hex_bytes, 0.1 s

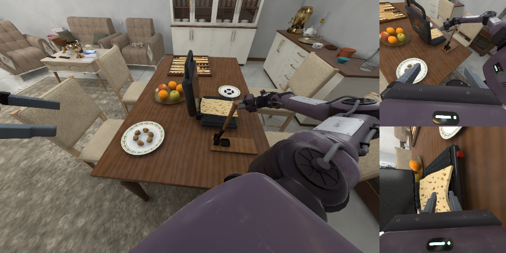R 298 518 650, -66 56 50, 61 79 -7, 30. L -298 186 198, 71 55 44, 59 -13 -80, 110. Camera 608, 0 74 67, 100 0 0

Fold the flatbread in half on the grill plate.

7F07E0825800800800B93800800800800800800000
